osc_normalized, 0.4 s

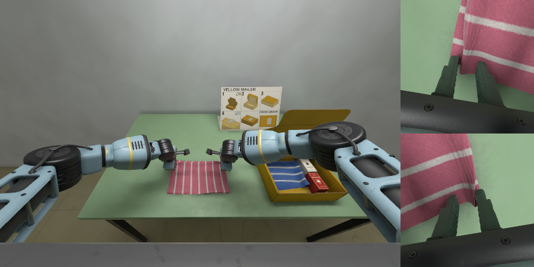R 544 -125 825, 35 -1 -94, 94 -4 35, 25. L 551 145 822, 34 -1 -94, -94 3 -34, 25. Base. Head 0 42. Camera 111 0 1439, 74 0 -67, 0 -100 0

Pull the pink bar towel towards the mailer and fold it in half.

[-0.005, -0.001, 0.015, -0.003, -0.019, 0.000, 0.54, -0.003, 0.004, 0.019, 0.003, -0.010, 0.001, 0.54, 0.000, 0.000, 0.000, 0.000, 0.000]
